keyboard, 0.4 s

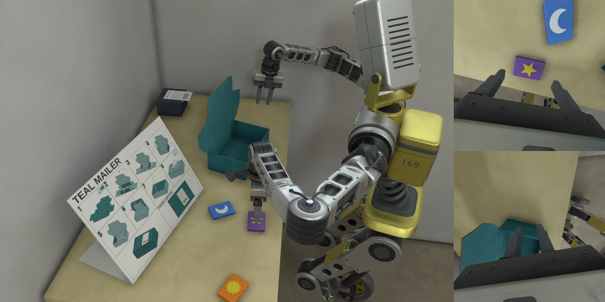R 144 807 1353, -14 99 -5, 99 14 1, 30. L 95 883 857, 0 100 0, 9 0 100, 96. Base. Camera 960, 0 62 79, 100 0 0

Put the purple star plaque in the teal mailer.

R> a9 r19 w23 k12 e17 l3
